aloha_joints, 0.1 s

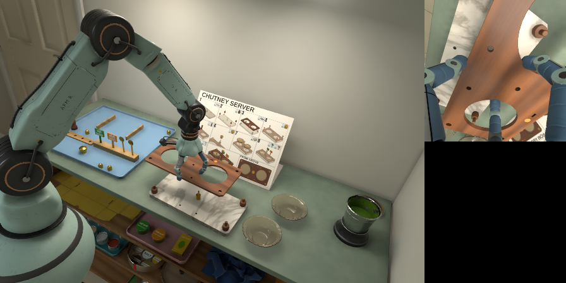R joints 26 31 108 5 37 -28, 424 -207 110, -1 1 -100, 100 -4 -1, 82, tips 0 -50 146, 42 24 146, -41 24 146. Torso joints 308. Base. Camera -316 -653 831, 74 36 -56, 48 -88 7
[0.452, 0.542, 1.880, 0.085, 0.648, -0.481, 0.57, 0.000, -0.050, 0.146, 0.042, 0.024, 0.146, -0.041, 0.024, 0.146, 0.308, 0.000, 0.000, 0.000]

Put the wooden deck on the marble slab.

[0.543, 0.596, 1.849, 0.090, 0.625, -0.576, 0.47, 0.000, -0.023, 0.141, 0.006, 0.005, 0.134, -0.006, 0.004, 0.134, 0.308, 0.000, 0.000, 0.000]
